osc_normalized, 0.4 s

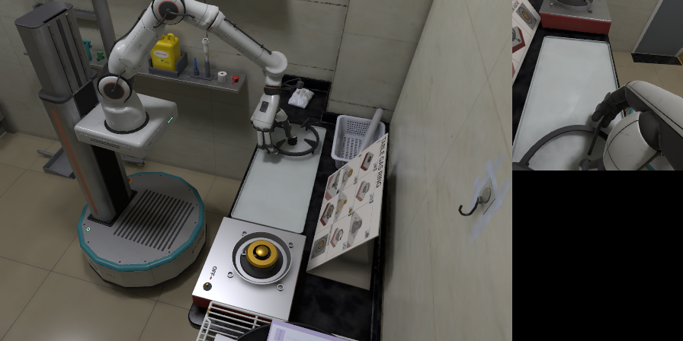R 653 140 62, 39 14 -91, -34 -90 -28, 72, tips 21 20 177, 34 113 178, 9 113 178, -14 57 94, -30 56 85. Camera 913 -974 1060, -21 67 -71, 94 33 3

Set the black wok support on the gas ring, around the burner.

[0.002, -0.001, -0.064, 0.000, 0.000, 0.000, -0.05, 0.000, 0.000, 0.000, 0.000, 0.000, 0.000, 0.000, 0.000, 0.000, 0.000, 0.000, 0.000, 0.000, 0.000, 0.000]
